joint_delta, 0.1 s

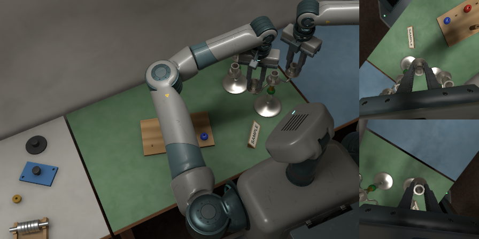R joints 127 53 -121 117 -71 81 121, 518 -308 190, 0 0 -100, -91 -43 0, 29. L joints 97 -2 -81 90 97 -99 -121, 511 -146 190, 0 0 -100, 57 82 0, 29. Torso joints 685. Base. Camera -280 407 1388, 53 -17 -83, -38 -92 -5

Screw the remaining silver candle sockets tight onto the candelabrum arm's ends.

R499500500499501500499512 L500500500499500500499512 B500500500
